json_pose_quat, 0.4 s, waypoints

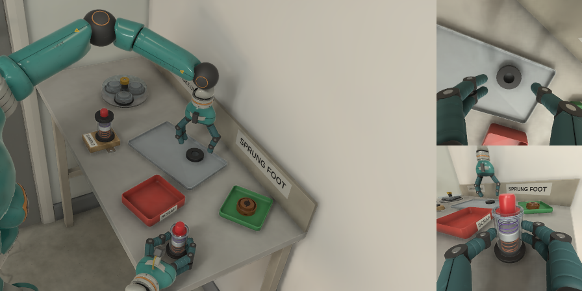R 517 -18 36, 54 83 -14, 84 -54 0, 39, tips 0 -29 145, 12 27 146, -12 27 146. L 607 327 58, 0 1 -100, 83 -56 -1, 73, tips 0 46 146, 12 -44 147, -12 -45 147. Base. Camera 380 -722 942, 21 74 -63, 98 -17 13
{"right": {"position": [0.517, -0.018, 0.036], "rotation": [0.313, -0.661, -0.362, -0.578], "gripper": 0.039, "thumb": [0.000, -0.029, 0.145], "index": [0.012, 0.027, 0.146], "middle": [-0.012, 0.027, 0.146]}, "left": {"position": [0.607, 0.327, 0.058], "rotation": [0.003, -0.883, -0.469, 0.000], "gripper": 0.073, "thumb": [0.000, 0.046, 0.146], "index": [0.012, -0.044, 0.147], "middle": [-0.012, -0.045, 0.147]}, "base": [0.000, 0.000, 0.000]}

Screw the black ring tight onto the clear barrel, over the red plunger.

{"right": {"position": [0.516, -0.018, 0.036], "gripper": 0.024, "thumb": [0.000, -0.020, 0.143], "index": [0.012, 0.020, 0.145], "middle": [-0.012, 0.021, 0.145]}, "left": {"position": [0.606, 0.326, 0.032], "gripper": 0.063, "thumb": [0.000, 0.040, 0.146], "index": [0.012, -0.039, 0.147], "middle": [-0.012, -0.038, 0.147]}}
